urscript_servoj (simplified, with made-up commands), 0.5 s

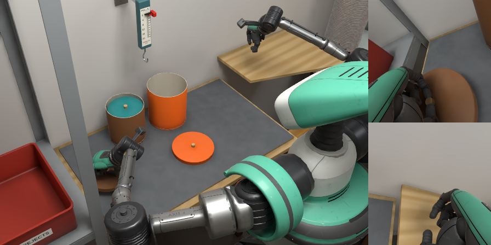R joints 90 56 -70 90 54 -86 57, 600 -345 263, 4 -3 -100, 88 -48 5, 11, tips 17 29 106, 18 66 108, 6 43 74, -10 40 66, -22 39 60. L joints 77 67 -89 103 40 -66 80, 542 352 50, 4 2 -100, -86 -50 -5, 1, tips 17 -34 106, 21 -58 108, 6 -43 68, -10 -40 61, -21 -40 55. Torso joints 313. Base. Camera -295 696 1111, 57 -46 -68, -61 -79 3
right: servoj([1.5791, 0.9851, -1.2246, 1.5677, 0.9405, -1.5062, 0.9944])
right: rq_move(226)
right: set_thumb([0.017, 0.029, 0.106])
right: set_index([0.018, 0.066, 0.108])
right: set_middle([0.006, 0.043, 0.074])
right: set_ring([-0.010, 0.040, 0.066])
right: set_little([-0.022, 0.039, 0.060])
left: servoj([1.3429, 1.1691, -1.5553, 1.7992, 0.7041, -1.1464, 1.4032])
left: rq_move(251)
left: set_thumb([0.017, -0.034, 0.106])
left: set_index([0.021, -0.058, 0.108])
left: set_middle([0.006, -0.043, 0.068])
left: set_ring([-0.010, -0.040, 0.061])
left: set_little([-0.021, -0.040, 0.055])
set_torso([0.313])
set_base([0.000, 0.000, 0.0000])

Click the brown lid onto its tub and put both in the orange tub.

right: set_thumb([0.018, 0.029, 0.106])
right: set_middle([0.006, 0.044, 0.074])
right: set_little([-0.021, 0.039, 0.059])
left: servoj([1.5177, 1.1817, -1.5045, 1.9425, 0.8888, -1.2247, 1.1724])
left: rq_move(254)
left: set_thumb([0.019, -0.047, 0.099])
left: set_index([0.021, -0.044, 0.100])
left: set_middle([0.006, -0.043, 0.063])
left: set_ring([-0.010, -0.041, 0.058])
left: set_little([-0.021, -0.041, 0.052])
set_base([0.000, 0.000, 0.0002])
